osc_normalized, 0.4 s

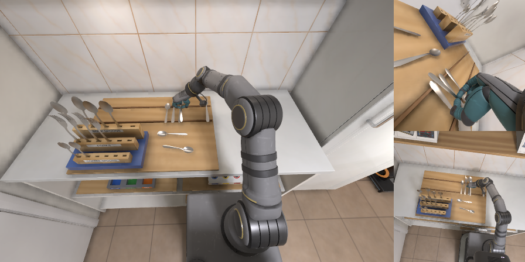R 555 216 62, 19 4 -98, 0 100 4, 0, tips 15 30 89, 16 45 91, 6 37 56. Base. Head -2 53. Camera 14 156 594, 60 -2 -80, -3 -100 0

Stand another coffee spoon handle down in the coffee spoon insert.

[-0.357, 0.343, 0.247, -0.048, -0.432, 0.021, 1.00, 0.000, 0.000, 0.000, 0.000, 0.000, 0.000, 0.000, 0.000, 0.000, 0.000, 0.000, 0.000, 0.000, 0.000]
